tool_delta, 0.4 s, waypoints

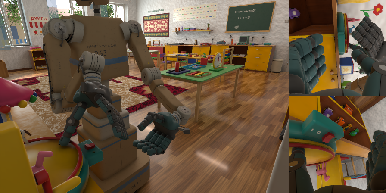R -170 298 475, 10 77 -63, 99 -15 -2, 156, tips 0 -97 180, 43 93 184, 14 93 184, -14 93 184, -43 93 184. L -9 384 590, -72 1 -69, -4 -100 3, 67, tips 0 48 180, 43 -44 184, 14 -44 184, -14 -44 184, -43 -44 184. Camera 1107, -1 34 94, 100 2 0

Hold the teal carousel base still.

R520518475497504503500t500501501i500500500m500500500r500500500l500500500 L500500500500500500499t500499500i500500500m500500500r500500500l500500500
